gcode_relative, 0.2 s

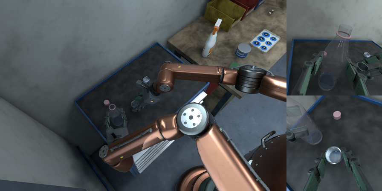R 704 97 63, 36 42 -83, 76 -66 0, 42. L 717 222 108, 82 -44 -36, -47 -88 0, 61. Camera 332 338 985, 37 -29 -88, -67 -74 -3

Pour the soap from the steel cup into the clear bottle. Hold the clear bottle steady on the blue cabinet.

T1 G91 G1 X-0.6 Y0.4 Z-10.6 A0.0 B0.0 C0.0 S34.6
T2 G91 G1 X0.0 Y0.0 Z0.0 A0.0 B0.0 C0.0 S59.6
